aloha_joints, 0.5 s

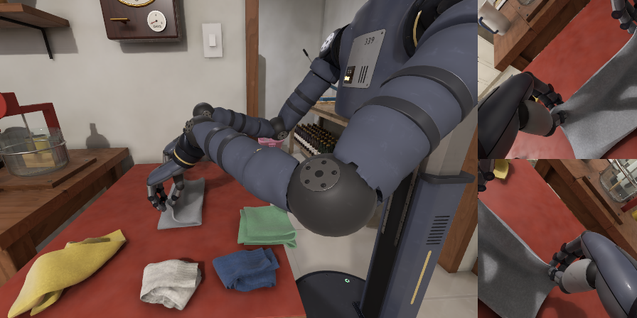R joints 30 16 -24 88 23 -71 6, 619 -147 859, 2 1 -100, 95 31 2, 0, tips 18 44 122, 22 59 126, 4 54 124, -13 52 122, -28 53 109. L joints 48 21 -65 90 22 -72 53, 594 44 858, 2 0 -100, -99 14 -2, 2, tips 17 -42 122, 22 -59 126, 4 -58 125, -13 -53 122, -28 -54 110. Torso joints 734. Base. Camera 417 548 1161, -1 -94 -35, -100 2 -3
[0.845, 0.369, -1.126, 1.567, 0.382, -1.251, 0.923, 0.02, 0.017, -0.042, 0.122, 0.022, -0.059, 0.126, 0.004, -0.058, 0.125, -0.013, -0.053, 0.122, -0.028, -0.054, 0.110, 0.521, 0.282, -0.424, 1.542, 0.398, -1.246, 0.106, 0.00, 0.018, 0.044, 0.122, 0.022, 0.059, 0.126, 0.004, 0.054, 0.124, -0.013, 0.052, 0.122, -0.028, 0.053, 0.109, 0.734, 0.000, 0.000, 0.000]

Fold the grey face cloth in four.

[0.863, 0.309, -1.125, 1.391, 0.455, -1.202, 0.843, 0.00, 0.018, -0.056, 0.116, 0.021, -0.047, 0.121, 0.004, -0.052, 0.122, -0.013, -0.053, 0.122, -0.028, -0.055, 0.110, 0.600, 0.235, -0.452, 1.342, 0.404, -1.225, 0.063, 0.00, 0.018, 0.058, 0.116, 0.021, 0.045, 0.121, 0.004, 0.053, 0.122, -0.013, 0.051, 0.122, -0.028, 0.054, 0.109, 0.734, 0.000, 0.000, 0.000]
